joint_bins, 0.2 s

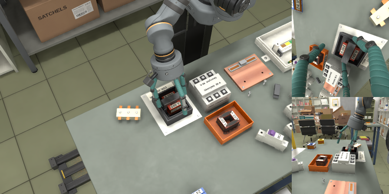R joints 14 61 27 103 14 56 100, 415 -389 1106, 37 0 -93, -46 -87 -19, 107. Torso joints 887. Camera 876 -695 2072, -48 20 -86, 47 88 -5

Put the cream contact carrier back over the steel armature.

133 123 119 122 117 144 133 212 128
